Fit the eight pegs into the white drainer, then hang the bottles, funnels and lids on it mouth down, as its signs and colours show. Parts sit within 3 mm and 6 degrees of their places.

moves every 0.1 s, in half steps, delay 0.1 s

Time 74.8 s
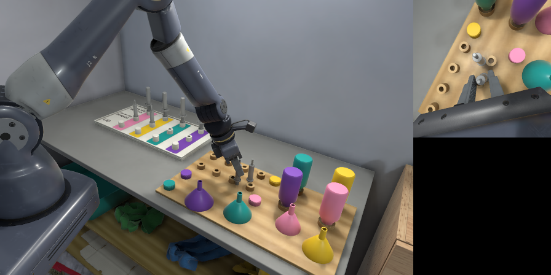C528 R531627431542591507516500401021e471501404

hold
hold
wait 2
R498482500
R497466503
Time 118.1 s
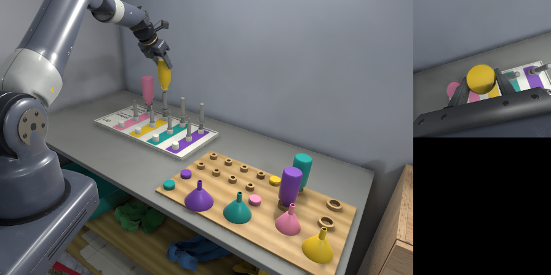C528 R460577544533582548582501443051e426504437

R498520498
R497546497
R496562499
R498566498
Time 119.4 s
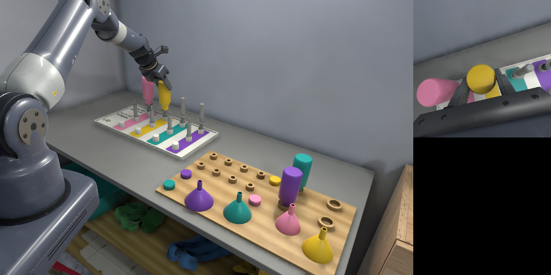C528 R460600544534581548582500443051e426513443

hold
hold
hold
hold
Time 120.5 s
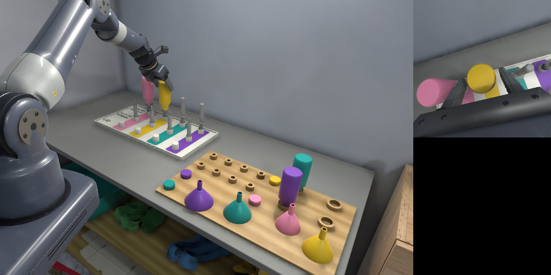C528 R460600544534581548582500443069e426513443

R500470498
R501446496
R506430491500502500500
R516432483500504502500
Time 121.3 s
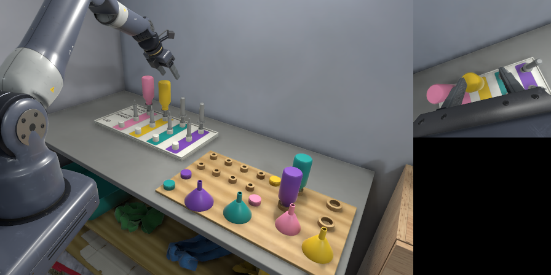C528 R469585535536581545578500437069e428503435

R576508420500518502500
R578508421500518502500
R579510419498518502500
R576510420498518502500
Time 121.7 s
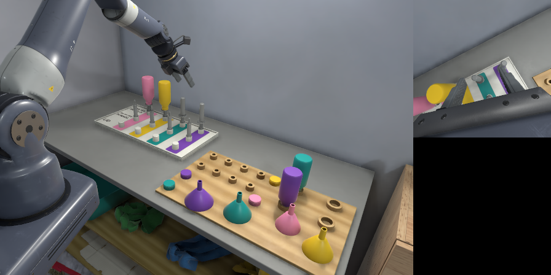C528 R485587519541582539568501427069e435497428

R575510420498518502500
R576508420498518500500
R576508422498518500500
R577508418500520502500
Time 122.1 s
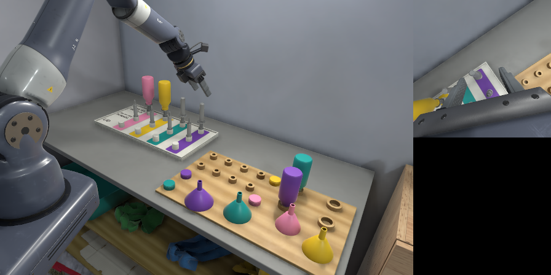C528 R502589502545583532558500419069e441494422

R576508420500520502500
R574508422498518502500
R576510420498518502500
R575510420500518502500
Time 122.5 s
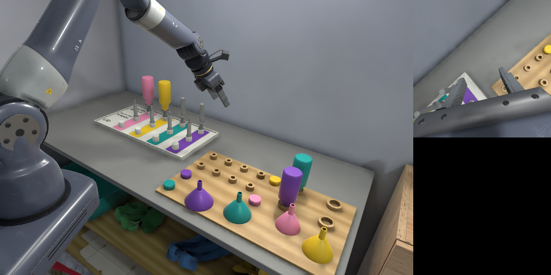C528 R519591485548584525546500411069e449493416

R575510420500518500500
R577508418500518500500
R575508420498518502500
R575508420498518502500
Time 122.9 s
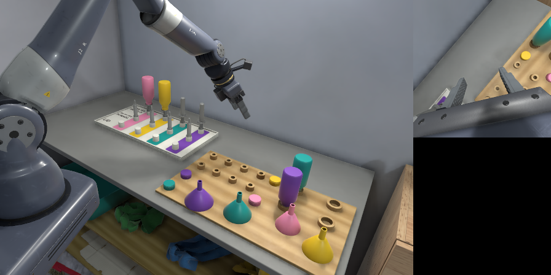C528 R536594467550585518534500406069e457494410

R574510422500518502500
R576510420500518500500
R575508418500520500500
R572508421500518502500
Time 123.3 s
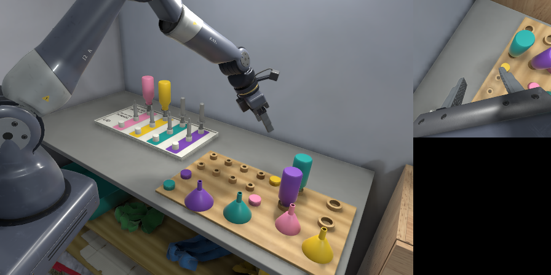C528 R552596450551586511520500402069e465497405

R575508420500518502500
R572510421500518502500
R569508427498518500500
R559510437498516500500
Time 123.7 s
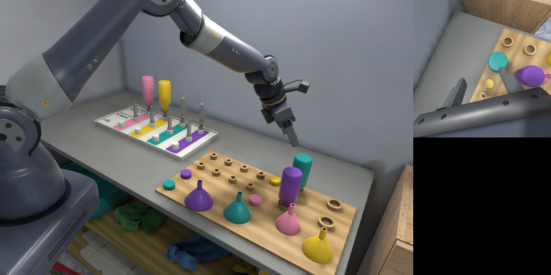C528 R569599433550587504507500400069e475502399

R540520457500510500500
R520528476
R506518489500502500500
hold
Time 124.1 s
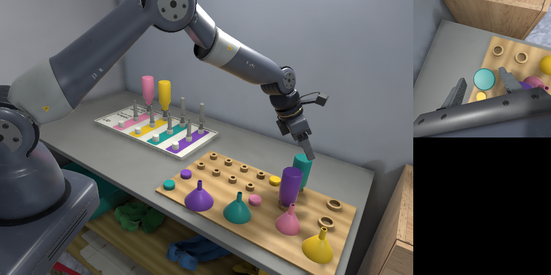C528 R577604425550587500500500400069e481508396

hold
hold
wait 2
R496498501
hold
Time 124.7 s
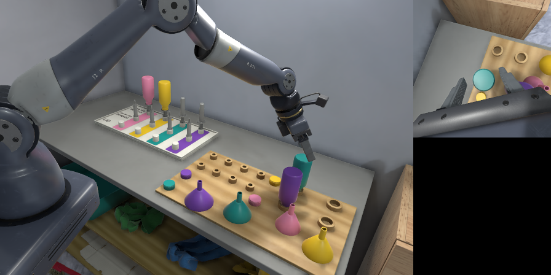C528 R577604425550587500500500400069e481509396

R498498502
hold
hold
R498516500
R498534500
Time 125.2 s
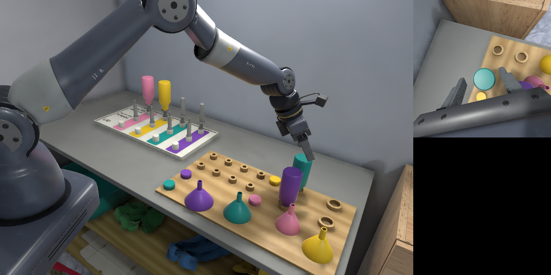C528 R576604425550587500500500400069e481509396

R498542500
R500538500
R498532500
R498522500
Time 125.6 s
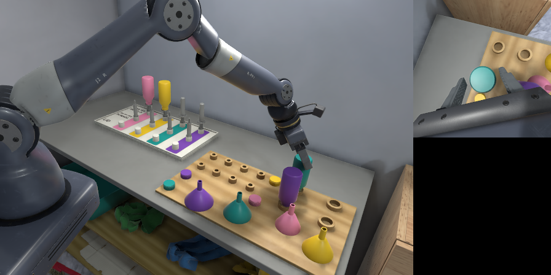C528 R577612426550587500500500400069e484513397

R498512500
hold
hold
R498498500500500500480
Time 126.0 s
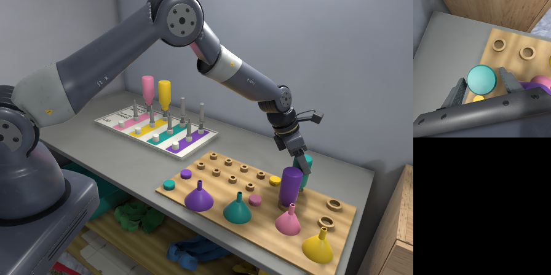C528 R577615426550587500500500400069e485515398

hold
hold
hold
hold
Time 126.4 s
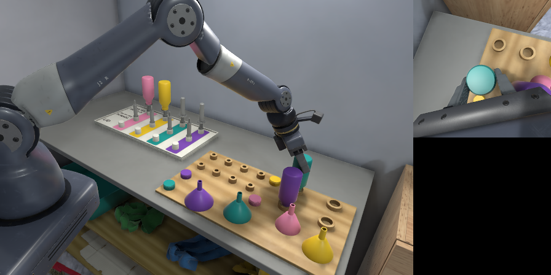C528 R577615426550587500500500400051e485515398

hold
R498482500
R498462500
R495442503
R490430510500498498500
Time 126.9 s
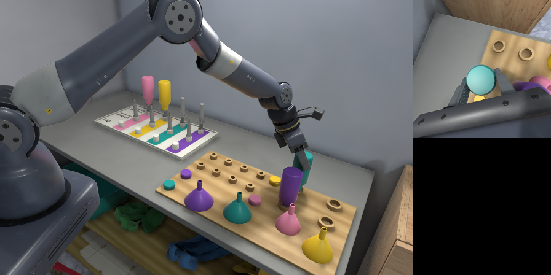C528 R576612426550587500500500400051e484513397

R469430530500492500500
R450436551500488500500
R436448568500484500500
R431462575500482500500
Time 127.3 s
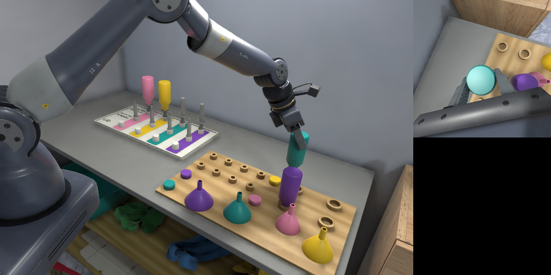C528 R570597432550587503505500400051e476504398

R427472581500482500500
R428478579500482500500
R426482578500482500500
R425480580500482500500
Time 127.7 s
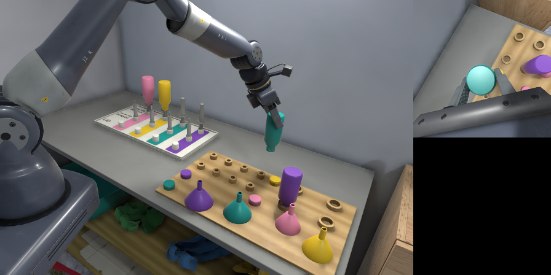C528 R555591449549587509518500402051e467497403

R425482580500482502500
R425480582502482502500
R426482578502482500500
R425480580500480500500
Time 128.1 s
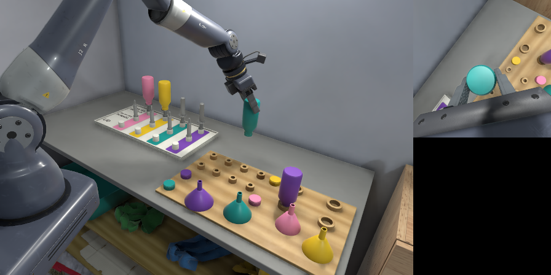C528 R539587467547587515532500405051e458493408

R425480580500480500500
R425482582502482500500
R425482580502482500500
R426480578500482500500
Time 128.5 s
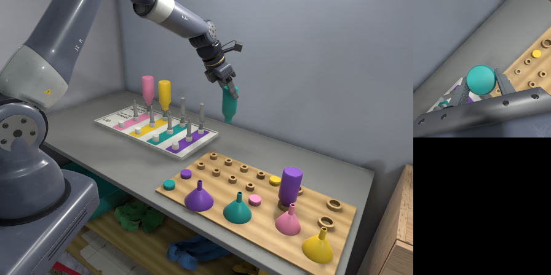C528 R523583485545587522545500411051e450492414

R426480578500482500500
R426482578500482500500
R426482576500482502500
R426480578502482500500
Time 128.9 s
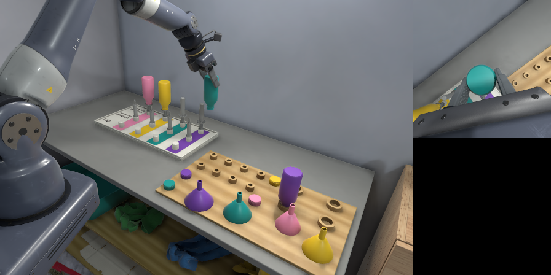C528 R506579502541587528557500418051e444493420

R428482579502482500500
R426482578500480500500
R431486571500482500500
R440492561502486500500
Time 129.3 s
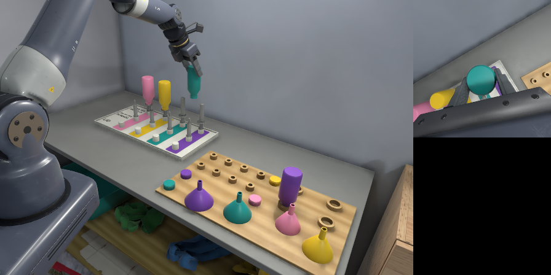C528 R490575520537587533568500426051e438497427

R458506542502490500500
R477518524500494500500
R492516509
R498504502502498500500
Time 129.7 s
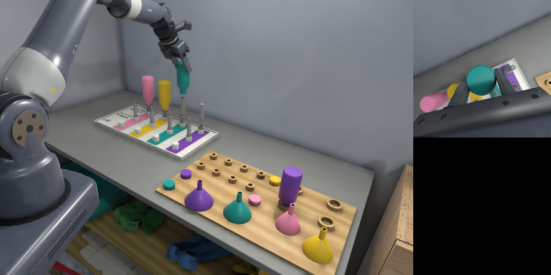C528 R480577530534587536573500432051e435501432

hold
hold
hold
hold
R503498497
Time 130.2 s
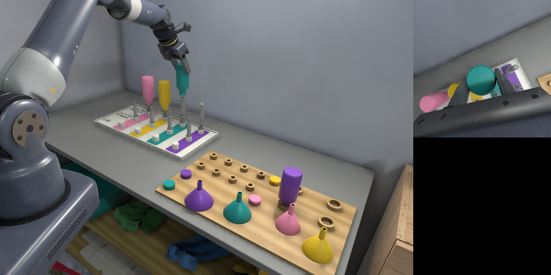C528 R480578531533587537574500433051e435502432

R503498495
hold
hold
R500500498
hold
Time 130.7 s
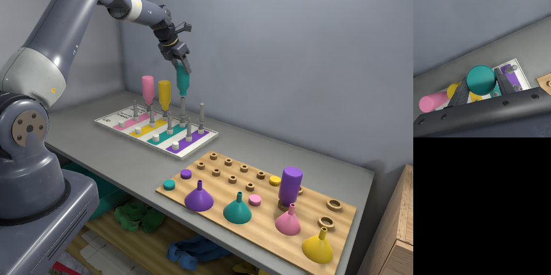C528 R481578530533587537574500433051e435501432

R498512498
R496532499498500500500
R496552499
R498564500
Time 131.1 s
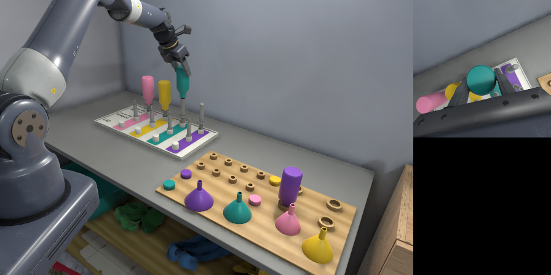C528 R480581530533587537574500433051e435503433

R499564496
R499558496
R500548498
R500536498
